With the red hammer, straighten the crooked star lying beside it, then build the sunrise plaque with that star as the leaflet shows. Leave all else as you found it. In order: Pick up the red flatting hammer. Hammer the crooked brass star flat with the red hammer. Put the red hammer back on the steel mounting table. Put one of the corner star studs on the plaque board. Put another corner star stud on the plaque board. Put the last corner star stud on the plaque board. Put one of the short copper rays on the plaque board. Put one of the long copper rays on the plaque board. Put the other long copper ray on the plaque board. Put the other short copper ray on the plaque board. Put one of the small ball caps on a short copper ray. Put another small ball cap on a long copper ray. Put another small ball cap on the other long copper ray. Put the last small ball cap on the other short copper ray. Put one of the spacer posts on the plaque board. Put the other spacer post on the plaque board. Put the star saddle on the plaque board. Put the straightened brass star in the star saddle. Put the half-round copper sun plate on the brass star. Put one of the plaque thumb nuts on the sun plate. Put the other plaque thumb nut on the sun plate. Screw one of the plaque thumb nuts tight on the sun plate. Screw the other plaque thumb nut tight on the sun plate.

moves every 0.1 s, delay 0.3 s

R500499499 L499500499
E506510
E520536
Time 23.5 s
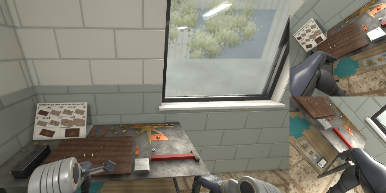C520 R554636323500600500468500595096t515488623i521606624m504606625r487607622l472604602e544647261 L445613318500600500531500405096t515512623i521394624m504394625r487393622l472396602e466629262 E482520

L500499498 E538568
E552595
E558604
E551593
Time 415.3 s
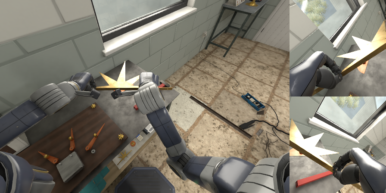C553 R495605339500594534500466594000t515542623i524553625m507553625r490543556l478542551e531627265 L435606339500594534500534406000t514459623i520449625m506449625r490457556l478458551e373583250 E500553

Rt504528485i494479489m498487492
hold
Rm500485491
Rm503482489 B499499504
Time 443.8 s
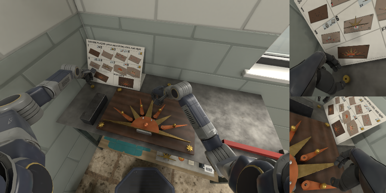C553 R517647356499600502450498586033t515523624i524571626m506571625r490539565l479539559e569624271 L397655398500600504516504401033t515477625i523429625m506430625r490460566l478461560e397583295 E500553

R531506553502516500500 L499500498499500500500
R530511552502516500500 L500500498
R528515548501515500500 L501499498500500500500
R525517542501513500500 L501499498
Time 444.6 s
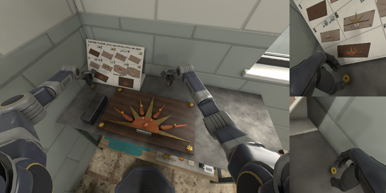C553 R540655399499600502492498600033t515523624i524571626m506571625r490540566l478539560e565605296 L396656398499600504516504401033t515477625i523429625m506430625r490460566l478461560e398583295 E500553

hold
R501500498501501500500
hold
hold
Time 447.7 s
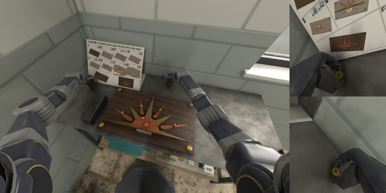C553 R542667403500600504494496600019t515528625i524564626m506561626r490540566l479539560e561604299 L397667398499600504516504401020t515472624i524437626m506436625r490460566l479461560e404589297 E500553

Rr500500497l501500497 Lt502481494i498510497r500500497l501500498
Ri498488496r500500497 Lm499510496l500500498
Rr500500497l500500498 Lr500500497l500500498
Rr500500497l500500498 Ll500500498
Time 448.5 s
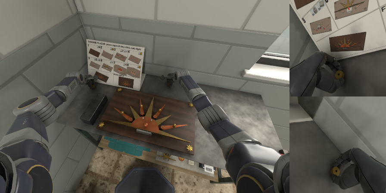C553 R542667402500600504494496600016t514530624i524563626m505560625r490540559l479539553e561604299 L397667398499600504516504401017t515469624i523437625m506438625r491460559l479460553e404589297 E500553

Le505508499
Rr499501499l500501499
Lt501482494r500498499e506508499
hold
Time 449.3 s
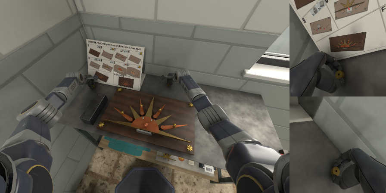C553 R542667402500600504494496600016t514530624i524563626m505560625r490543556l478542551e561604299 L397667398499600504516504401017t515470624i523437625m506438625r490457556l478459551e405593295 E500553

R500479495500499500500 L504477496
R501473484e517508488 L514472488500498500500
R501473471e521516479 L525473479500495500500
R501474463e518519475 L535474473500493500500
R501476460 L542476469500492500500
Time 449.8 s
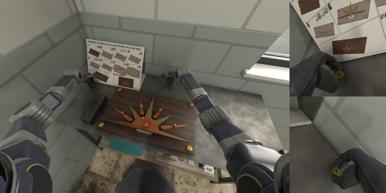C553 R542660399500600504494496600016t514530624i524563626m505560625r490543556l478542550e565606295 L399660396499600504518504402017t515470624i523437625m506438625r490457556l478459551e399591291 E500553

R501481464 L547479466500492500500
R501486472 L549484465500492499500
R500491483 L549489465499491499500e505508500
R500497493 L550494464499491500500e510508505
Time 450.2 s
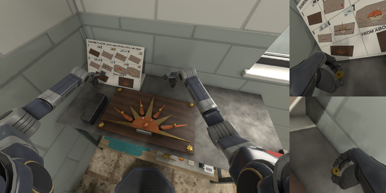C553 R542650384500600504494496600016t514530624i524563626m505560625r490543556l478542550e571615284 L416649384499600505529505404017t515470624i523437625m506438625r490457556l478459551e391591284 E500553

R501500498 L551497463499491500500e515511508
L552499463499491500500e520512511
L551500463499491500500e525512514
L551501463499491500500e529513515
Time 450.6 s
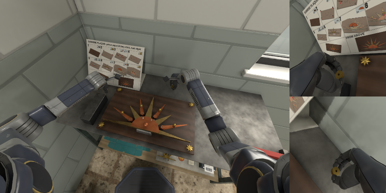C553 R542648380500600504494496600016t514530624i524563626m505560625r490543556l478542550e572617281 L437646368499600505541505409017t515470624i523437625m506438625r490457556l478459551e394596284 E500553

L551502462499491500500e534513517
L551502462499491500500e539512518
L551502463499491500500e543512516
Rt504520494i498487496m500493497 L551504463499491500500e547512514
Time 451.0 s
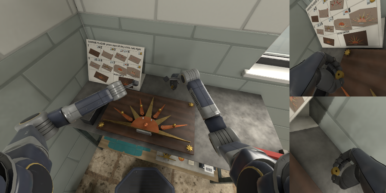C553 R542648380500600504494497600016t514531624i524563626m505560625r490543556l478542550e572617281 L459646353498600505554505416017t515470624i523437625m506438625r490457556l478459551e405601289 E500553

L548505465499491500500e547510510
L543505467499492500500e545508507
L535504473499494500500
L525503480500495500500e527497507
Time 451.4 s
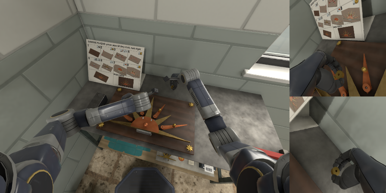C553 R542648380500600503494497600016t515531624i525563626m505560625r490543556l478542550e571617281 L481648337498600504565504424017t515470624i523437625m506438625r490457556l478459551e424606295 E500553

L514502488500497500500e515490511
R499499499 L505500495e505492508
hold
hold
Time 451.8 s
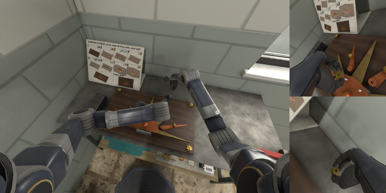C553 R542648380500600504494496600016t516531624i525563626m505560625r490543556l478542550e571617281 L492649328497600504571505429017t515470624i523437625m506438625r490457556l478459551e436606298 E500553

hold
L500500499
Lt500482494
R499499499
R498499499
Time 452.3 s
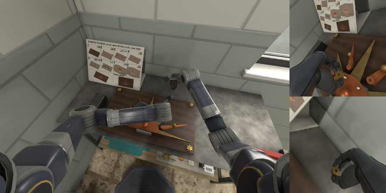C553 R542648380500600504494496600016t516531624i525563626m505560625r490543556l478542550e571617281 L493649328497600503571504429017t515470624i523437625m506438625r490457556l478459551e437605299 E500553

hold
hold
hold
L499504499
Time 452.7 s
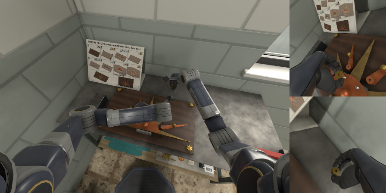C553 R542648380500600503494497600016t516531624i525563626m505560625r490543556l478542550e571617281 L493649328497600503571504429017t514469624i523437625m506438625r490457556l478459551e437605299 E500553

Rt502519493i497487495 L498508500
L498507500
L499504499
L500503499
L500503499
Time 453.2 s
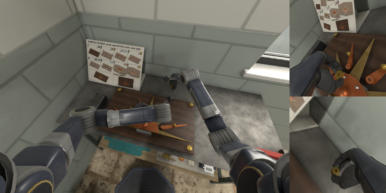C553 R542648380500600504494497600016t516531624i524562626m505560625r490543556l478542550e571617281 L493652328497600503571504429017t514469624i523437625m506438625r490457556l478459551e436606298 E500553

L499503499
L499502499
hold
L500500499
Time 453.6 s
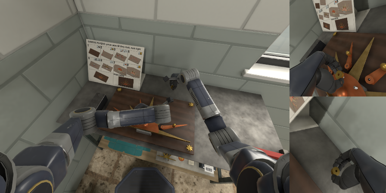C553 R542648380500600504494497600016t515530624i524562625m505560625r490543556l478542550e571617281 L493653328497600503571504429017t514469624i523437625m506438625r490457556l478459551e436607298 E500553

hold
hold
hold
hold
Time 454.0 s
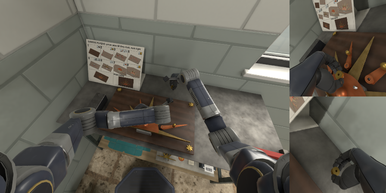C553 R542648380500600504494497600016t515530624i524562625m505560625r490543556l478542550e571617281 L493654328497600503571504429017t514469624i523437625m506438625r490457556l478459551e436607297 E500553

L499500499t502482495m500510496
L498500500
hold
hold
hold
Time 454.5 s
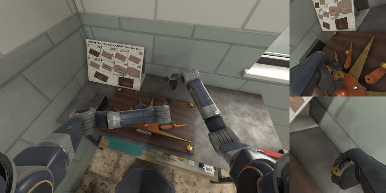C553 R542648380500600504494497600016t515530624i524562625m505560625r490543556l478542550e571617281 L493654328497600503571504429017t514470624i523438625m506438625r490457556l478459551e436607297 E500553

L500501499
L501503498t503481494i499508497
L500505498
L500504499
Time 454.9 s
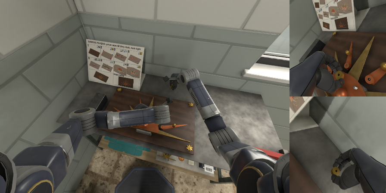C553 R542648380500600504494497600016t515530624i524562625m505560625r490543556l478542550e571617281 L492654329497600503571504429017t514470624i523438625m506438625r490457556l478459551e436607297 E500553

L500502499
hold
hold
L501500500500524500500e478492503
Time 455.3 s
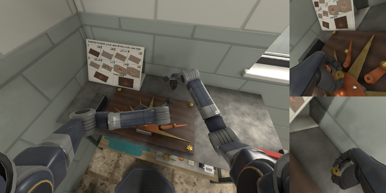C553 R542648380500600504494497600016t515530624i524562625m505560625r490543556l478542550e571617281 L493656328497600503571504429017t515470624i524437625m506438625r490457556l478459551e436608297 E500553

Rt501520493m501493497 L501500500500548500500e454483504
L501500499500558500500e443475503
L500500499500555500500t502486496i499507498m500507497e446470501
L500500498500534500500t501495499i500502500m500503499
